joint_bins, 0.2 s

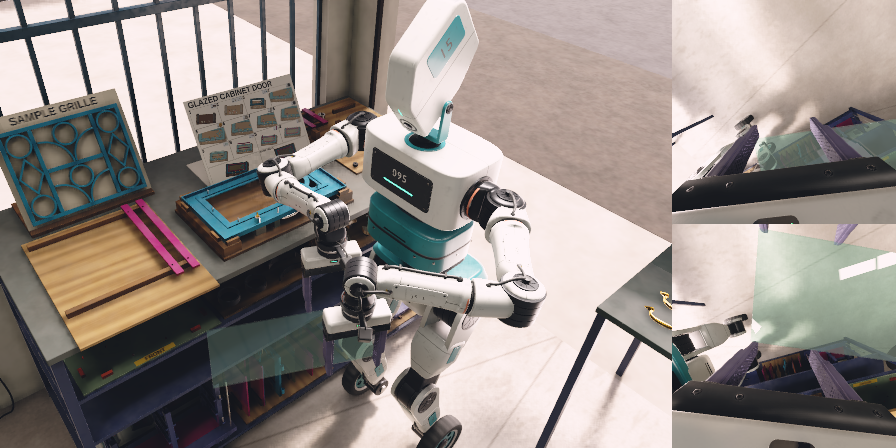R joints 84 1 -74 85 83 -104 18, 417 66 128, 0 3 -100, 90 -43 -2, 95. L joints 96 45 -88 91 96 -96 -69, 497 236 134, -2 -2 -100, 90 -43 -1, 95. Torso joints 372. Base. Camera 1068 786 1123, -53 -58 -61, -76 65 4

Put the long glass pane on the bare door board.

128 128 128 128 128 128 128 190 128 128 128 128 128 128 128 189 128 132 128 128
